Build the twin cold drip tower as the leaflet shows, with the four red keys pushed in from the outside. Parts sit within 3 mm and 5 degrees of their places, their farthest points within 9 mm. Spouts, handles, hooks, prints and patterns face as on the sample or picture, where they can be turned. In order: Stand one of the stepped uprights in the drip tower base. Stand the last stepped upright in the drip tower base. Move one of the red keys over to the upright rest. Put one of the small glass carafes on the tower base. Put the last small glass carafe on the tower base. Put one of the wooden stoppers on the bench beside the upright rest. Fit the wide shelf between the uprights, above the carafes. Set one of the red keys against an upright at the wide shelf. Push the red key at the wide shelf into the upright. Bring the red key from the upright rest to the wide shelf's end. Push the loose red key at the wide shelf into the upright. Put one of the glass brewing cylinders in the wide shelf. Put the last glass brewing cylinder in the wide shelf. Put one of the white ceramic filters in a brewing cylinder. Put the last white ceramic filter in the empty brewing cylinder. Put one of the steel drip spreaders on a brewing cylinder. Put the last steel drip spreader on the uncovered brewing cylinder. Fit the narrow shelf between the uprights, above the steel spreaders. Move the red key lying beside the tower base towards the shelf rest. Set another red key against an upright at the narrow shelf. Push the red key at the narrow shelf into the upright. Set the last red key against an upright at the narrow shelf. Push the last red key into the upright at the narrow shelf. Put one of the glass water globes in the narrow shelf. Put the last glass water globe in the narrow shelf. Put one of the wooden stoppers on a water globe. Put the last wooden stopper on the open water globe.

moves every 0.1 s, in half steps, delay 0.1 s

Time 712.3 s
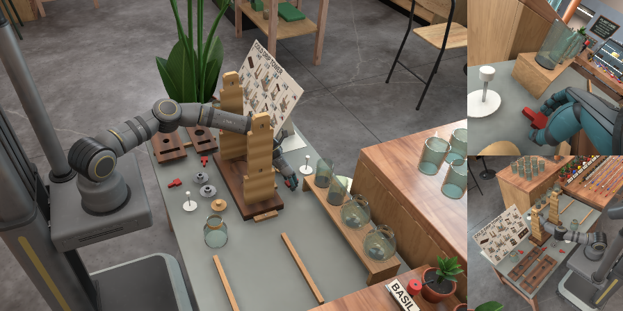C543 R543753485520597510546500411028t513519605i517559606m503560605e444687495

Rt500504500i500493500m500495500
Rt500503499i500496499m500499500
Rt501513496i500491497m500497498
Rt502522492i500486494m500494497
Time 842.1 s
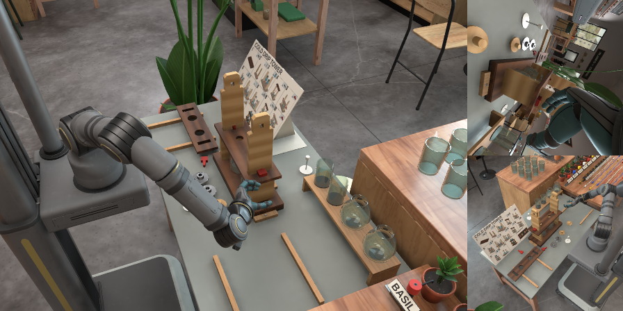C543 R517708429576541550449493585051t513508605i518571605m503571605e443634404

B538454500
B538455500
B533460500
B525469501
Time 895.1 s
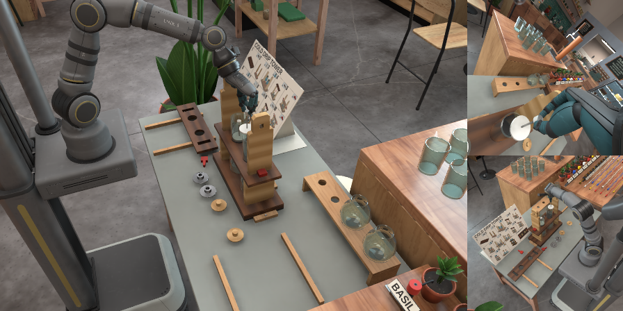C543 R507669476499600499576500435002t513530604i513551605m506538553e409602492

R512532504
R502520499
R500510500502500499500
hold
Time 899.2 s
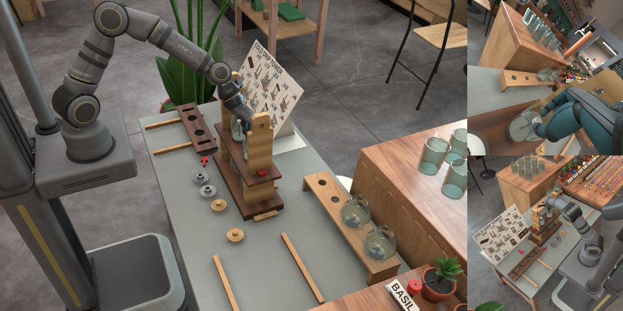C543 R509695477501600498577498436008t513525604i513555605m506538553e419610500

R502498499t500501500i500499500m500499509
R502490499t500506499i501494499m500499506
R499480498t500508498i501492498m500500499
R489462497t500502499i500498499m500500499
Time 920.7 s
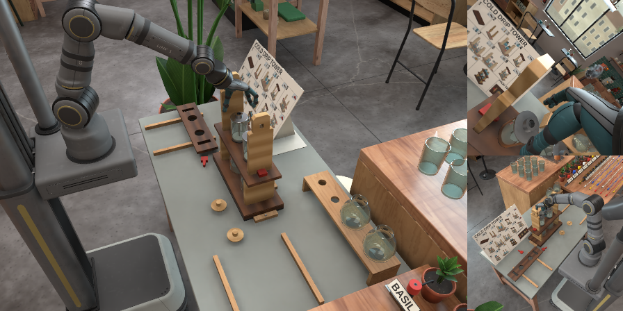C543 R500680502500600500595500530078t512493604i518582606m504586605e407600477

R492392530497530502500
R483388550497536502500
R476396568495538503500
R465420589495542503500
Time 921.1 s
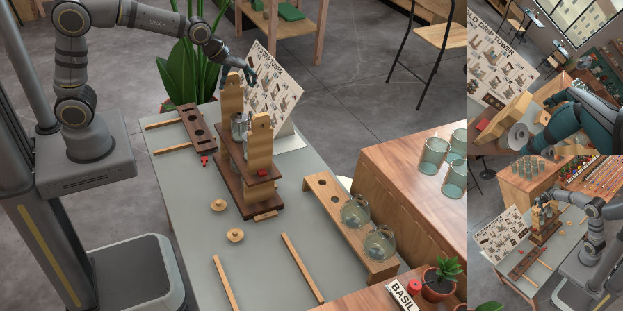C543 R498662509499600498599502512078t512493604i518582606m504586605e400598480

R457448603495542503500
R449484610495544503500
R442512609495544503500
R439540604497544502500
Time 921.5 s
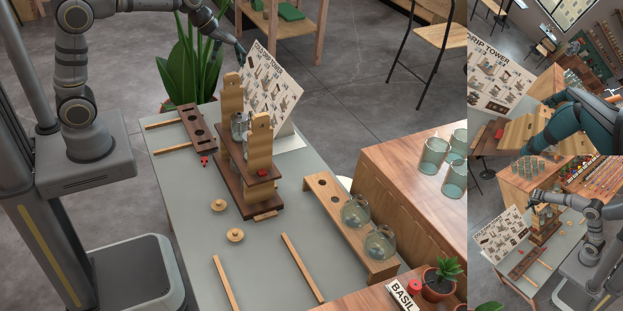C543 R491656525496600496599503490078t512493604i518582606m504586605e400598483

R439558597496544500500
R440574587497546499500
R442584579497546499500
R444592571499546498500
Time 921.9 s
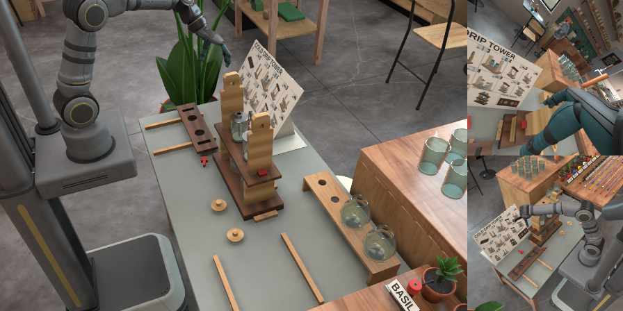C543 R479668543495600494592503461078t512493604i518582606m504586605e407602494

R445598563499546498500
R448604557500546496500
R449608551501546495500e531552568
R454612544501544495500
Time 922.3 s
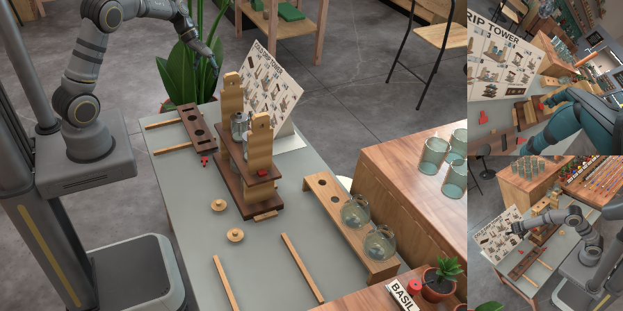C543 R471683552495600495580501440078t512493604i518582606m504586605e411608503

R455614538504544495500
R458618535504544495500
R460620531504542495500
R466624525503542493500
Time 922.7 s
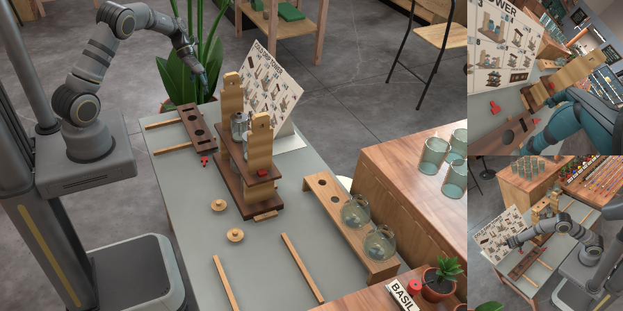C543 R463703559497600497562500421078t512493604i518582606m504586605e416618515

R470626520502540496500
R476626514502536496500
R483624510503530498500
R490612506503522498500
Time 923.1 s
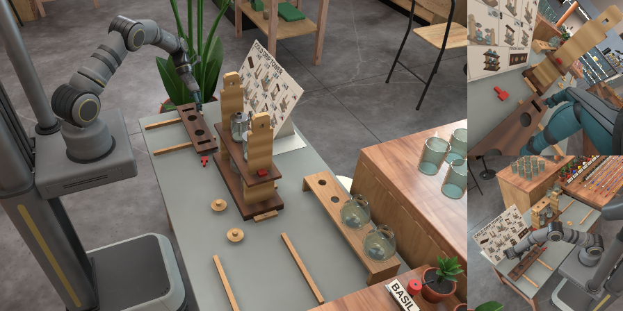C543 R458725563499600498542499409078t512493604i518582606m504586605e418633525

R495596503
R497568499
R499546498e510536506
R501522497500500500500e505518501
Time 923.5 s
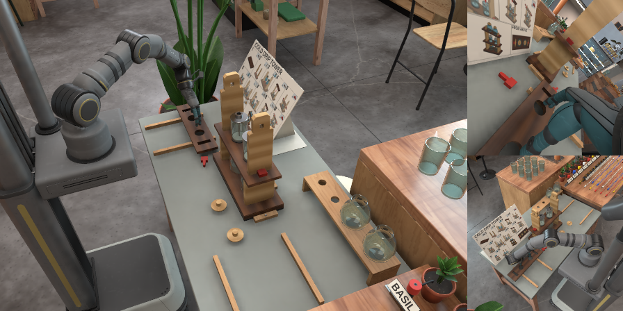C543 R457740564500600500535500406078t512493604i518582606m504586605e419646530

Re506510499
R502500499
hold
hold
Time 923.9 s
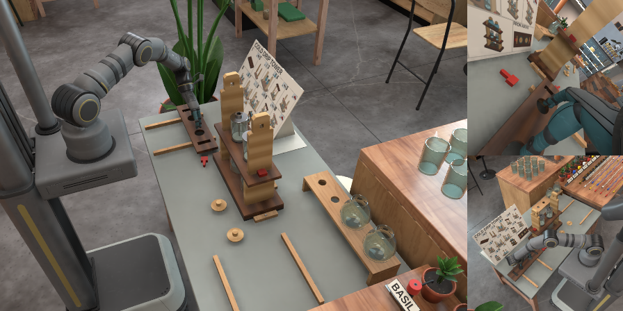C543 R457742564500600499535499406078t512493604i518582606m504586605e420648530

R502508499
R500516500
R500530500503502501500
R499536498
R501534497
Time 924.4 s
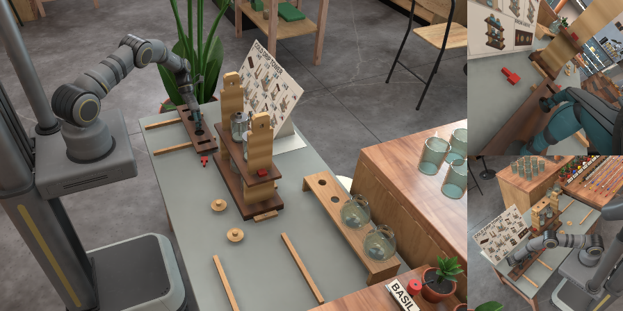C543 R457745564500600500535500406078t512493604i518582606m504586605e420650531

R501528497
R502516499
hold
Ri500506498
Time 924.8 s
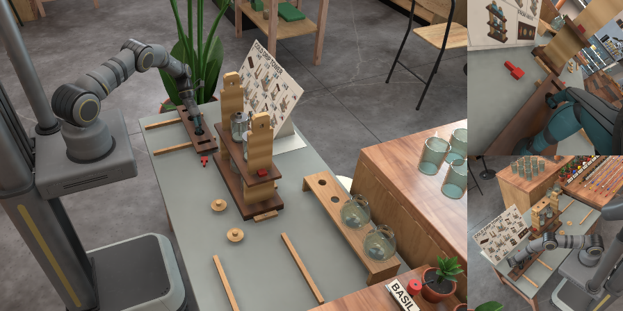C543 R457750564500600500534500406078t512493604i518582606m504586605e421654531

Rt500503500m500497500
Rt500508500m500491500
Rt500512500m500487500
Rt500511500i500503499m500488500
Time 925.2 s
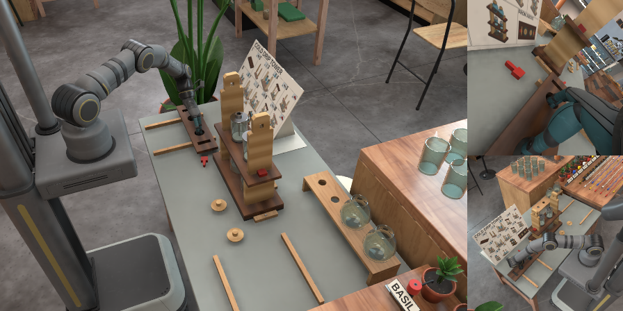C543 R457750564500600500534500406068t513500605i517585606m504578605e421655531

Rt500508500i500502499m500499500
Rt500511501i500493502m500497500
Rt501525499i500484503m500492500
Rt502535494i500478502m500486498
Rt502534494
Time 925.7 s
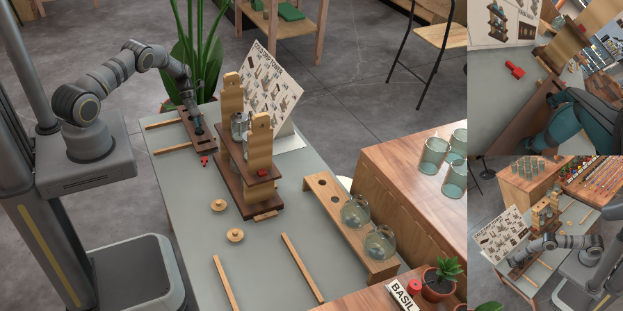C543 R457750564500600500534500406061t513505605i517581607m504577605e421654531

Rt502534493m500484498
hold
R501490497
R501476497
R501448497
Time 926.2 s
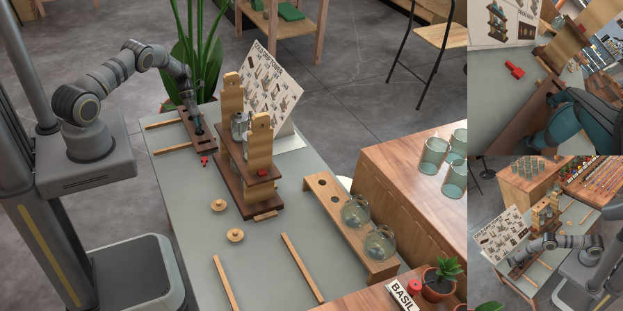C543 R457749564500600501534501406059t513506605i517578607m504577605e421653531

R501422497
R497394495
R495376491
R494364485501498502500
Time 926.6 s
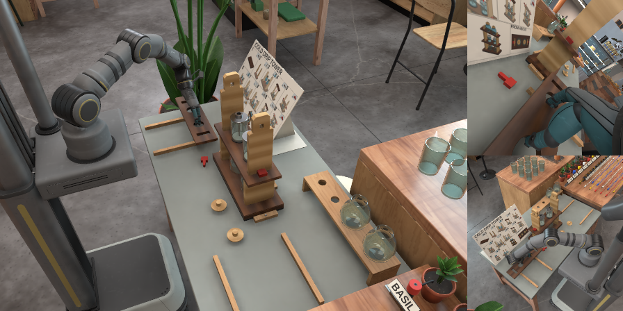C543 R456737564500600501534501406059t513506605i517578607m504577605e420645530

R494362478503498501500e487398452
R493362469503498501500
R494364462
R496368454501500502500
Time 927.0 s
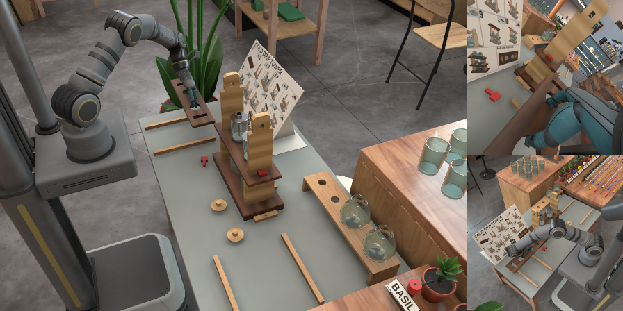C543 R455711559500600503535503407059t513506605i517578607m504577605e416623519

R499370447501500502500
R504374437502498503500
R512378430504498502500
R519384423
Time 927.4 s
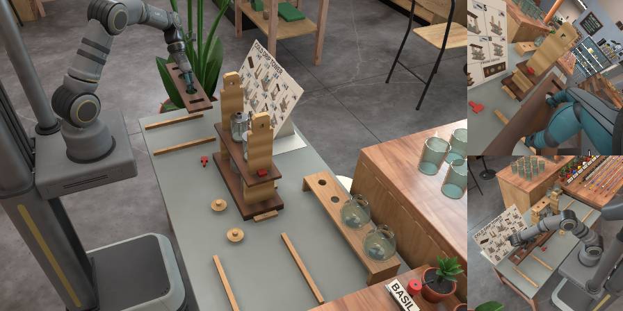C543 R455691551499600504536504407059t513506605i517578607m504577605e412613511

R528390418503500501500
R535396414501500502500
R542400410501500502500t500534493i501485501m499484498
R551406409504500502500
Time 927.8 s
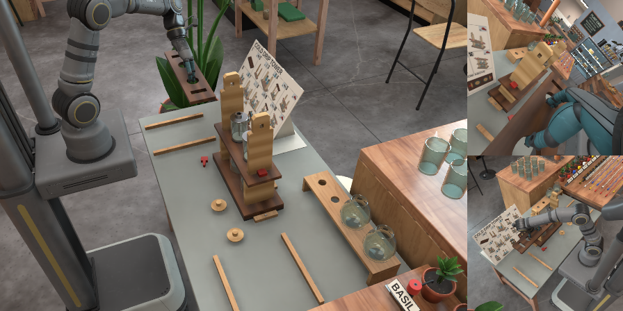C543 R460671536498600506536506407059t513506605i517578607m504577605e404602495

R558412407
R566420407
R572424406503502501500
R577430407
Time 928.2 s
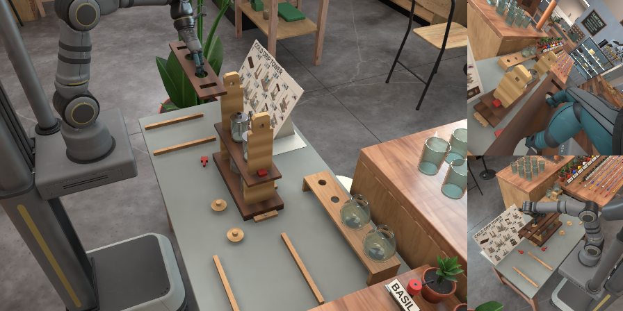C543 R469658522497600508536508407059t512506605i517578607m504577605e402599489

R584434406503502501500
R589442407
R593450407503500501500
R597460409503500501500
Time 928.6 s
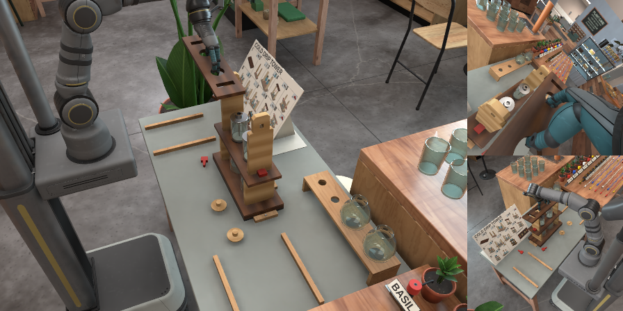C543 R483647506496599509535510407059t512506605i517578607m504577605e404600486

R600472410
R600498417
R591522427502500499500
R565548449
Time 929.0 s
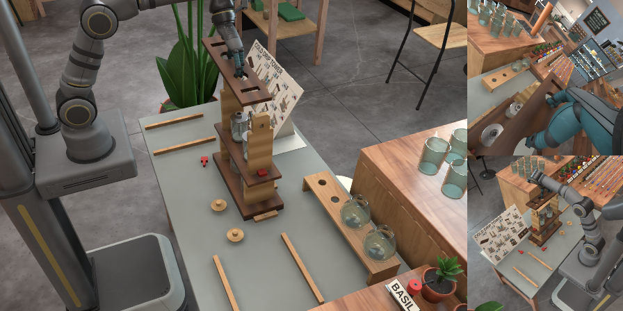C543 R500644491496599511535512407059t512506605i517578607m504577605e414604487

R538558470
R516554488t503533493
R505540497500502500500
R502522499
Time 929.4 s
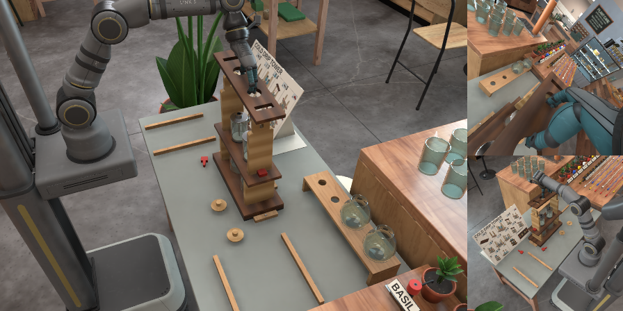C543 R507654486496599512535512407059t513506605i517578607m504577605e421607486

R500510500
hold
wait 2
R498500504502500499500
R497504507502500496500
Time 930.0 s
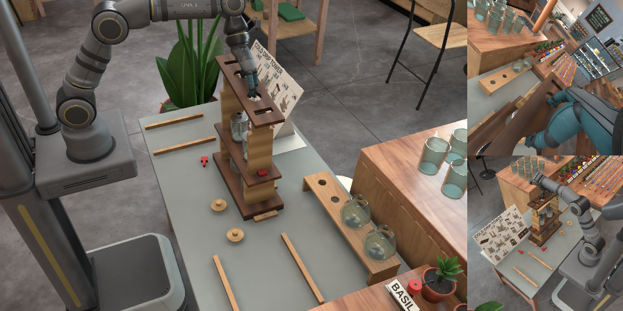C543 R507655486496599512534512407059t513506605i517578607m504577605e421607486

R494508510
R496508512502502496500
R496506512501502497500
R497504511
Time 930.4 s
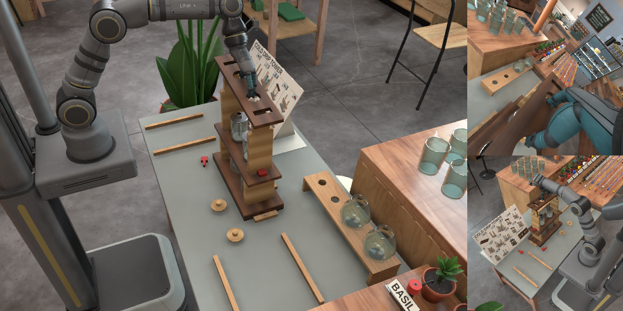C543 R506656488497599513534513407059t513506605i517578607m504577605e419606486

R496504509
R497504507
R497502507
R499502505
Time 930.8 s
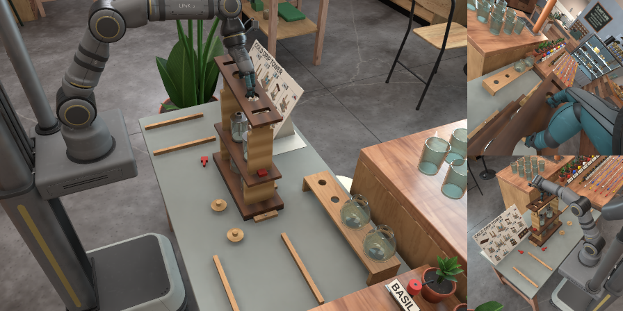C543 R506657489498599513534513407059t513506605i517578607m504577605e419606487

R498504504
R499506503497500499500
R498510501495500499500
R500512500493500497500i501486501
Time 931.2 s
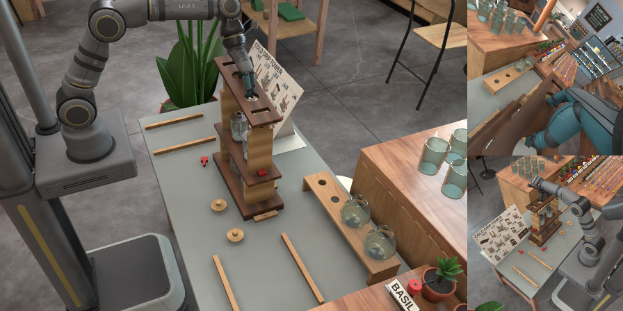C543 R505658490499599512534512407059t513506605i517578607m504577605e419606487

R500512500493500497500
R500508500493500497500
hold
hold
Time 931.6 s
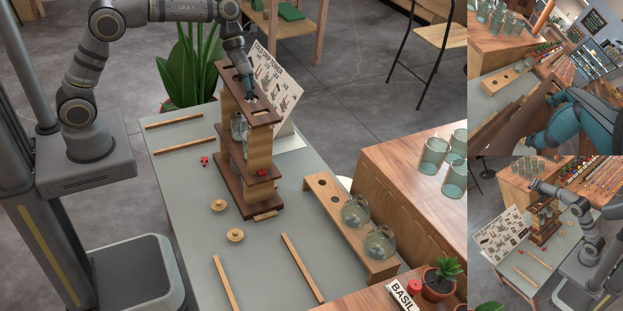C543 R505661490500600508534507406059t513506605i517578607m504577605e418606488

hold
R502502496
R503504493
R502508492
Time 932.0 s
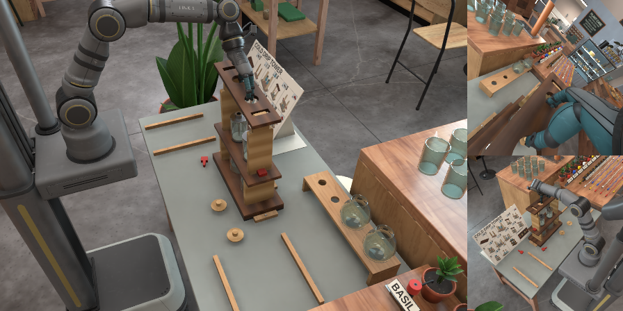C543 R505661490501600507534507406059t513506605i517578607m504577605e418606488

R502508492
R500506496
R500504500
R499502503
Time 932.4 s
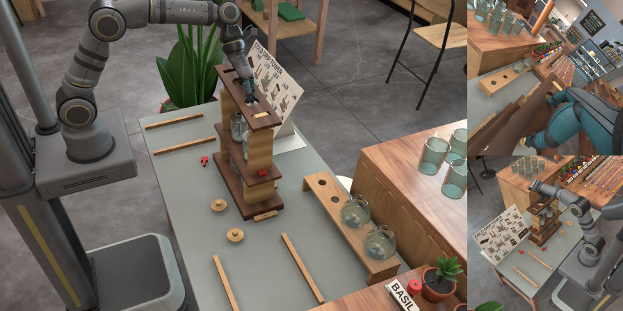C543 R506662489501600507534507406059t513506605i517578607m504577605e419606488

R499502505
R497502507
R498502508
R499502505
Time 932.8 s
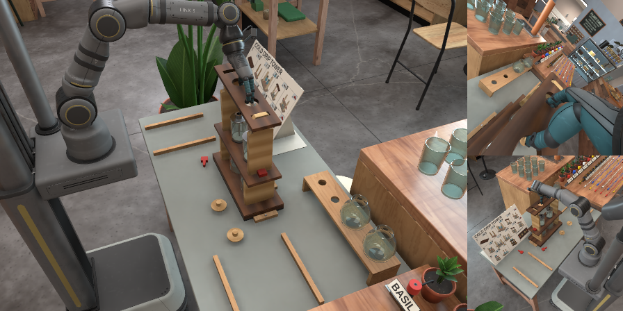C543 R505663490501600507534507406059t513506605i517578607m504577605e418606488

R499502503499500498500
R500502500
R500502500
hold
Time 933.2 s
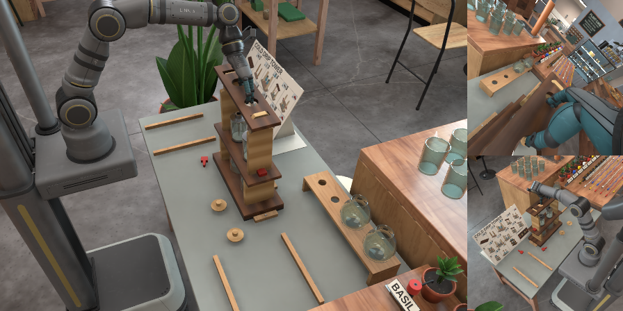C543 R505664491501600507534506406059t513506605i517578607m504577605e418606488

hold
hold
Rt501533493i502486501m498483498
hold
R501500497498500501500
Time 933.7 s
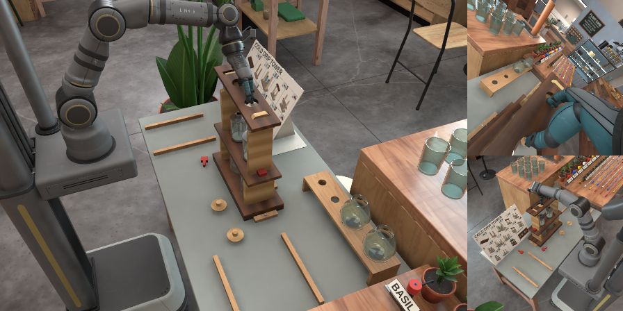C543 R505664491501600507534506406059t513506605i517578607m504577605e418606488

R501504495496500500500
R501510495493500500500
R502516492492500498500
R503522493493500497500
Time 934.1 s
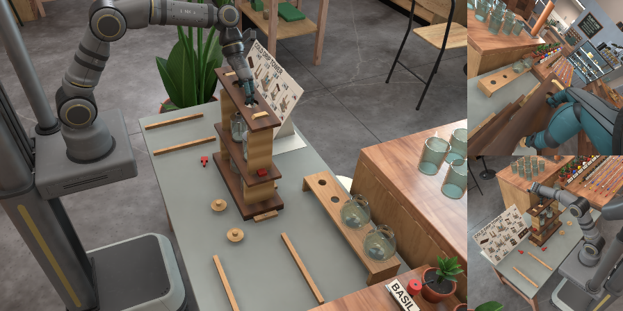C543 R505666490502600503534503406059t513506605i517578607m503577605e419606489

R501526495
R501530497e505502497
R499528498e507502496
R502524499
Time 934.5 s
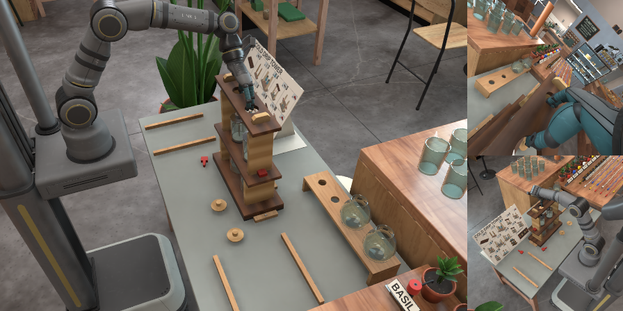C543 R505670489503600502535501406059t513506605i517578607m503577605e419607489

R500520500
R500516500
R499512498
R501508497
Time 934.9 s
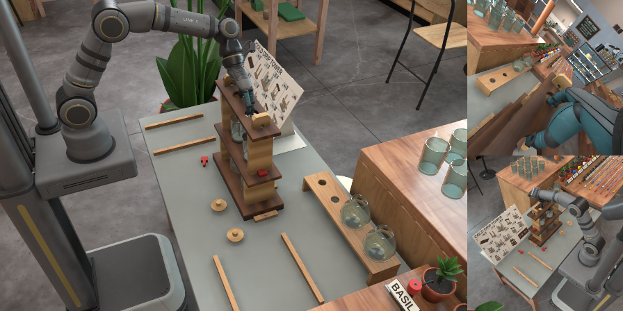C543 R505674490503600502534501406059t513506605i517578607m503577605e420607489

hold
hold
R500502500498500501500t500526496i501490501m499487499
Rt500509500i501497501m500496500
Rt500499500i500501500m500501500
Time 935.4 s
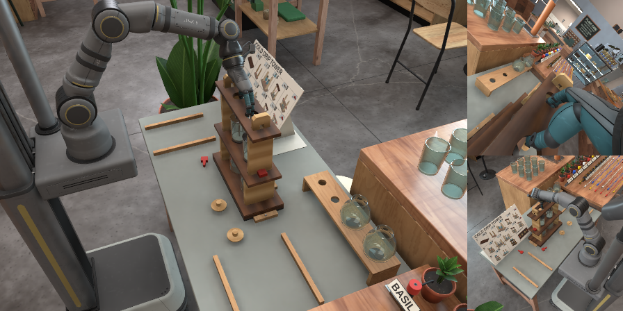C543 R505674489503600502535501406059t513506605i517578607m504577605e420607489

Rt500499500m500501500
Rt500499500i501500500m499502500
Rt500499500i500501500m500503500
Rt500495499i500503499m500506500
Rt500489499i500507498m500506500
